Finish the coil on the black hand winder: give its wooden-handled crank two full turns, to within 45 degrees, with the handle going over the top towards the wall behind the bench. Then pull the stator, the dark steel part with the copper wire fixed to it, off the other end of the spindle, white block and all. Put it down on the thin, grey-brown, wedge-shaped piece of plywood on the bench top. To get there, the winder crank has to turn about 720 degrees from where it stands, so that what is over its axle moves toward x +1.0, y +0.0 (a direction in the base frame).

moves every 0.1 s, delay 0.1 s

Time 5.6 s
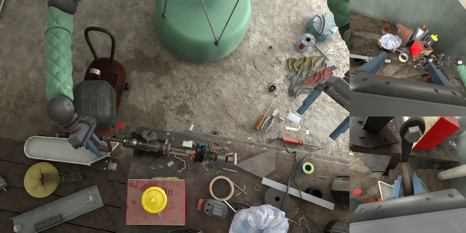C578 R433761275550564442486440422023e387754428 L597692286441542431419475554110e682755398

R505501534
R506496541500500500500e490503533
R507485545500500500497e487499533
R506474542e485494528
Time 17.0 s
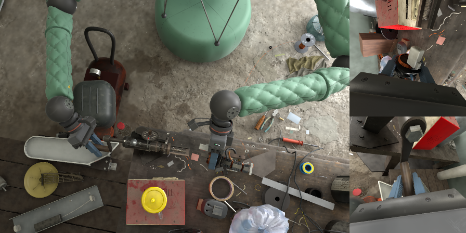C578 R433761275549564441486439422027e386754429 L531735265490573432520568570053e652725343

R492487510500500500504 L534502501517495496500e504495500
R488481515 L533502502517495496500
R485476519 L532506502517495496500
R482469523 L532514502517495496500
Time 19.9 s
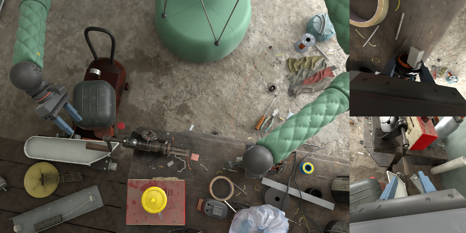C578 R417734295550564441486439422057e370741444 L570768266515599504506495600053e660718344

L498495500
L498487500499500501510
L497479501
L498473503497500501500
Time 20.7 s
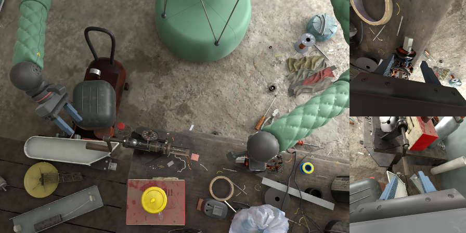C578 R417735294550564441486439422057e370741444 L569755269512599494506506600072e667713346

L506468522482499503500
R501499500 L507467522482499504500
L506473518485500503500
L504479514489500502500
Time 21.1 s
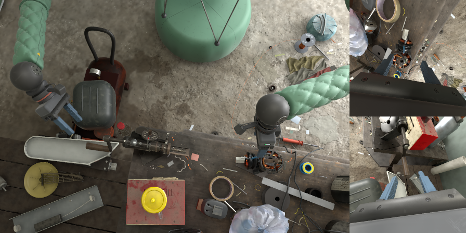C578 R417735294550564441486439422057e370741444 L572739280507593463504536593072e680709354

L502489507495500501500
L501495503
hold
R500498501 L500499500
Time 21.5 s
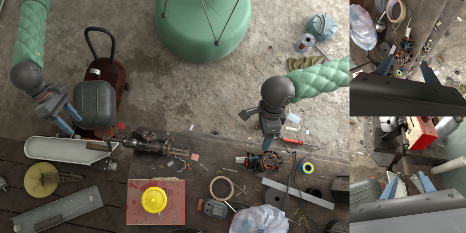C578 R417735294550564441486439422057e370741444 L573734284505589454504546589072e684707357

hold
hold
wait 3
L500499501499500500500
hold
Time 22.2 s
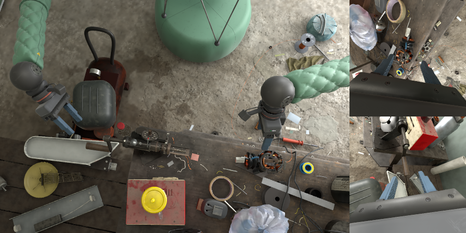C578 R417735294550564441486439422057e370741444 L573734283505589454504546589072e684707357

hold
hold
hold
hold
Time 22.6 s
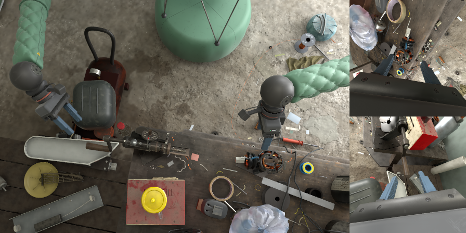C578 R417735295549564441486439422057e370741444 L573734283505589454504546589072e684707357

hold
hold
hold
hold
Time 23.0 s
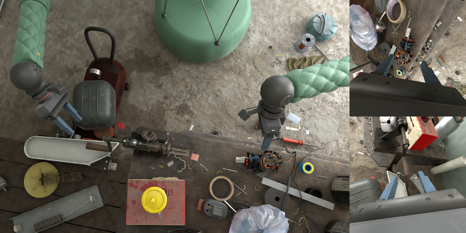C578 R417735295549564441486439422057e370741444 L573734283505589454504546589072e684707357

done
